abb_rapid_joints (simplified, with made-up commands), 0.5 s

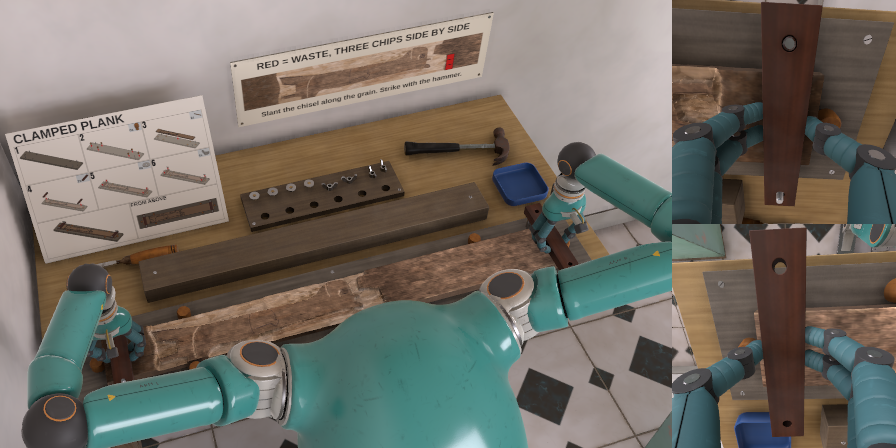R joints 101 136 -73 128 111 -83 -72, 300 -466 72, -5 -2 -100, 0 100 -2, 29, tips 0 -24 145, 12 23 146, -12 23 145. L joints 101 132 -78 127 -72 76 108, 328 465 44, 0 -1 -100, 1 100 -1, 30, tips 0 24 145, 12 -23 146, -12 -23 147. Torso joints 332. Base. Camera -543 310 1376, 61 -20 -77, -31 -95 0
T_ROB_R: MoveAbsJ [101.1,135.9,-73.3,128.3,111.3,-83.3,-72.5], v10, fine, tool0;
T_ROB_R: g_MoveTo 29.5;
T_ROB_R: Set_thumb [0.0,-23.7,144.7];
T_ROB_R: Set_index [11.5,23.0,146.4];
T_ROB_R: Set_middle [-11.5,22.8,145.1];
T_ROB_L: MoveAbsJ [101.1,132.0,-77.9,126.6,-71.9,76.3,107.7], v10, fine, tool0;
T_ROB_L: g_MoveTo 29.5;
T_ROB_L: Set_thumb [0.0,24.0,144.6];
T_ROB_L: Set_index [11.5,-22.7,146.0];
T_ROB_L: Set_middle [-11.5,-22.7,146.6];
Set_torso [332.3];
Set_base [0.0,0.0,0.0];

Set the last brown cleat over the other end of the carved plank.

T_ROB_R: MoveAbsJ [100.4,135.6,-74.4,128.7,110.4,-81.6,-72.2], v10, fine, tool0;
T_ROB_R: g_MoveTo 14.7;
T_ROB_R: Set_thumb [0.0,5.5,131.2];
T_ROB_R: Set_index [11.5,-0.1,138.4];
T_ROB_R: Set_middle [-11.5,-0.1,136.0];
T_ROB_L: MoveAbsJ [101.1,131.8,-77.8,126.6,-72.0,76.4,108.0], v10, fine, tool0;
T_ROB_L: g_MoveTo 15.0;
T_ROB_L: Set_thumb [0.0,-4.1,132.6];
T_ROB_L: Set_index [11.5,1.1,136.2];
T_ROB_L: Set_middle [-11.5,1.4,137.4];
Set_base [0.1,0.0,0.0];
